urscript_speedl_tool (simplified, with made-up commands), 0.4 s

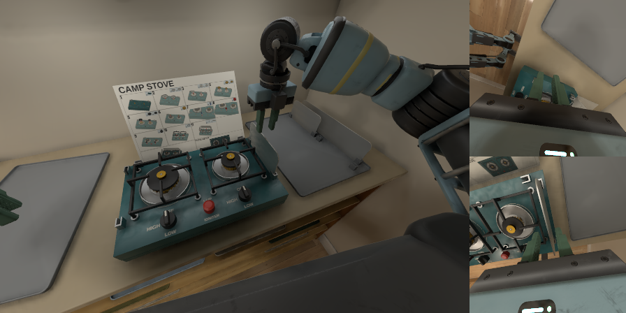R 91 273 386, -1 100 -1, 94 1 35, 30. L -380 250 115, 0 100 0, -58 0 82, 18. Base. Head -13 46. Camera 472, 0 72 69, 100 0 0

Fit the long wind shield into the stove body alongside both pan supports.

right: speedl(in_tool([0.000, 0.000, 0.000, 0.00, 0.00, 0.00]), a=5)
right: rq_move(185)
left: speedl(in_tool([0.000, 0.000, 0.000, 0.00, 0.00, 0.00]), a=5)
left: rq_move(214)
set_base([-0.005, -0.023, 0.153])
set_head([0.00, 0.00])
